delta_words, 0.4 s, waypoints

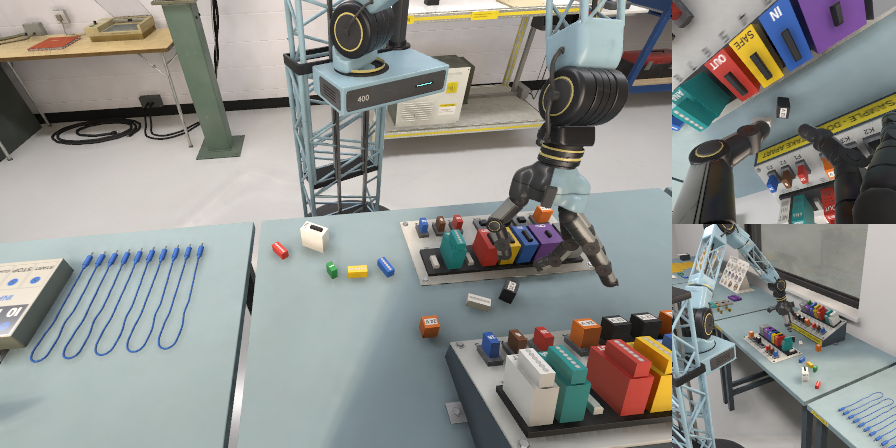R 336 477 420, -8 96 -27, 87 -6 -49, 37, tips 0 -31 176, 30 123 158, 0 30 178, -30 124 157. Camera 585, -2 68 73, 100 3 0

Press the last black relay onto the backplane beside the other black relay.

R left 4 down 34 near 17 tipnear 2 cw 3 tipleft 1 open 1t500500500i500501499m500500500r500500500
